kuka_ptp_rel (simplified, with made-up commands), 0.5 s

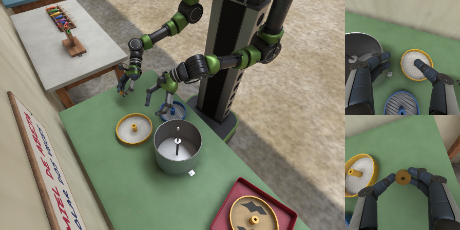R joints 17 -17 96 68 -56 43, 502 -231 69, 73 -2 -69, -21 -96 -19, 24, tips 0 -21 146, 12 20 147, -12 20 146. L joints -21 -11 113 32 -48 82, 536 34 193, 77 -2 -64, -2 -100 0, 49, tips 0 34 145, 12 -33 147, -12 -33 146. Torso joints 699. Base. Camera 872 429 840, -45 -39 -81, -66 75 0

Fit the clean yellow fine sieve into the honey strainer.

R: PTP_REL {A1 0.00, A2 -0.06, A3 0.06, A4 0.01, A5 0.00, A6 -0.02}
R: GRIP(8.6)
L: PTP_REL {A1 -3.74, A2 9.01, A3 -24.80, A4 12.18, A5 11.86, A6 -16.23}
L: GRIP(49.9)
